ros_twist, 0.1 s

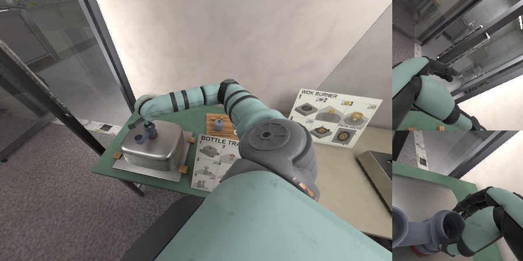R 519 -209 223, 0 0 -100, 97 -24 0, 42, tips 12 13 104, 19 67 106, 2 69 105. L 480 149 432, 43 -90 10, -88 -39 27, 81, tips 13 10 103, 18 -89 104, 3 -89 105. Base. Head -46 49. Camera 72 -56 708, 42 -47 -78, -72 -70 4

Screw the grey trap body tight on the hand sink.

right_twist: {linear: {x: -0.004, y: -0.003, z: -0.001}, angular: {x: -0.01, y: 0.00, z: -1.89}}
right_gripper: {position: 0.028}
right_thumb: {thumb_x: 0.000, thumb_y: 0.000, thumb_z: 0.000}
right_index: {index_x: 0.000, index_y: 0.000, index_z: 0.000}
right_middle: {middle_x: 0.000, middle_y: 0.000, middle_z: 0.000}
left_twist: {linear: {x: 0.000, y: 0.000, z: 0.000}, angular: {x: 0.00, y: 0.00, z: 0.00}}
left_gripper: {position: 0.081}
left_thumb: {thumb_x: 0.000, thumb_y: 0.000, thumb_z: 0.000}
left_index: {index_x: 0.000, index_y: 0.000, index_z: 0.000}
left_middle: {middle_x: 0.000, middle_y: 0.000, middle_z: 0.000}
cmd_vel: {linear: {x: 0.000, y: 0.000}, angular: {z: 0.00}}
head: {pan: 0.00, tilt: 0.00}
